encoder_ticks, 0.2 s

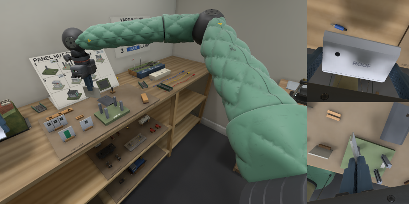R joints 112 31 -105 99 -73 85 13, 782 -63 171, 0 -2 -100, 77 -63 2, 2. L joints 100 60 -88 119 -71 99 -101, 628 274 160, -16 -5 -98, 31 -95 0, 105. Torso joints 504. Camera 140 -41 481, 72 -41 -56, -49 -87 1
3327,2402,848,3170,1218,3013,2201,2,3181,2729,1051,3399,1237,3172,896,105,504

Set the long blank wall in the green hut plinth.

3311,2436,870,3189,1194,3038,1912,0,3181,2728,1051,3399,1237,3172,896,95,504
